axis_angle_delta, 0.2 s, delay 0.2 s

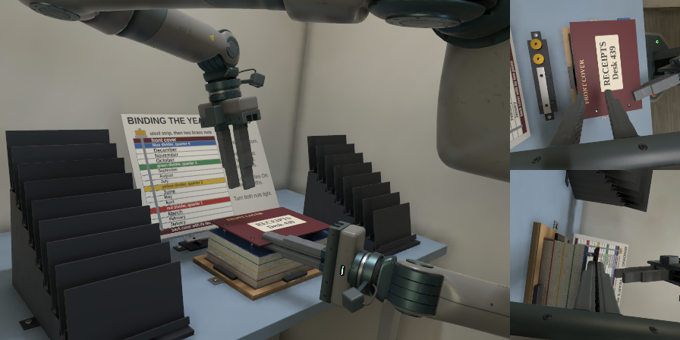R 411 111 91, 93 37 -1, 1 0 100, 2. L 529 108 170, -18 -19 -96, -96 -16 22, 34. Base. Camera -177 580 383, 80 -57 -21, -56 -82 10

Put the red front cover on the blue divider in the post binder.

right position: 0.0 0.0 -0.2; rotation: -0.62 -0.72 0.31 0.1; gripper: 0.0
left position: 8.5 0.4 -7.4; rotation: 0.71 -0.69 -0.14 12.5
base: 0.0 0.0 0.0
